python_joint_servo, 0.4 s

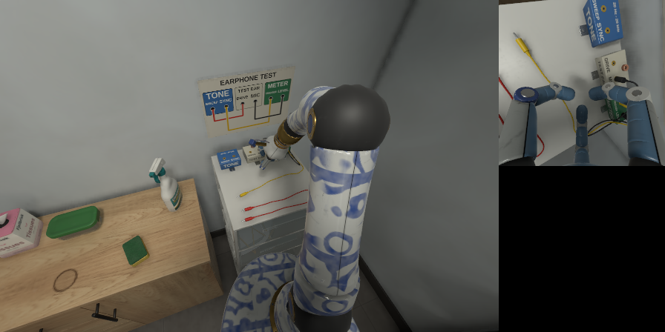R joints 6 22 -4 112 37 33 -4, 561 -9 108, 36 24 -90, 79 -59 16, 24, tips 0 -20 133, 18 10 133, -17 10 133. Torso joints 551. Base. Head -9 48. Camera 18 139 693, 66 -10 -74, -16 -99 0
arm.servo_j([0.104, 0.376, -0.078, 1.954, 0.644, 0.576, -0.071])
arm.gripper.move(0.024)
arm.move_thumb(0.000, -0.020, 0.133)
arm.move_index(0.018, 0.010, 0.133)
arm.move_middle(-0.017, 0.010, 0.133)
torso.move(0.551)
base.move(0.000, 0.000, 0.000)
head.move(-0.156, 0.840)

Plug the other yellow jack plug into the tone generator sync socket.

arm.servo_j([-0.016, 0.405, -0.141, 1.950, 0.580, 0.715, 0.276])
arm.move_thumb(0.000, -0.020, 0.134)
arm.move_middle(-0.018, 0.010, 0.133)
head.move(-0.159, 0.839)
